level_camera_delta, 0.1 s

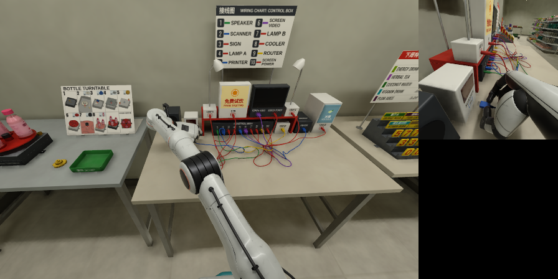R -105 590 807, 3 86 52, 100 0 -4, 2, tips 24 49 155, 26 82 157, 9 64 88, -14 62 78, -32 60 71. Base. Head -3 37. Camera 622, 0 60 80, 100 0 0

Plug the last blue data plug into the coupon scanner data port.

R501500498500500500498t502510496i502489494m500500500r500501499l501500500
